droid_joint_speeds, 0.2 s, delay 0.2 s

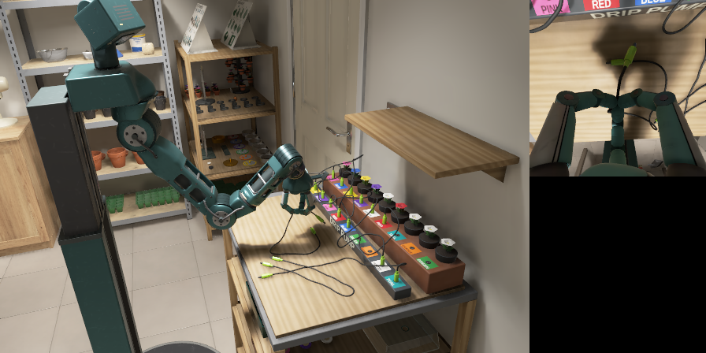R joints 14 30 106 40 -110 133, 531 -41 95, 6 0 -100, -57 -82 -3, 0, tips 0 -10 137, 7 4 137, -6 3 137. Torso joints 654. Base. Camera 115 -1185 808, 23 87 -43, 96 -28 -5

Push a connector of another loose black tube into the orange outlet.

[-0.39, -0.17, 0.12, -0.08, 0.14, 0.07, 1.00, 0.000, 0.000, 0.000, 0.000, 0.000, 0.000, 0.000, 0.000, 0.000, 0.000, 0.000, 0.000, 0.00]
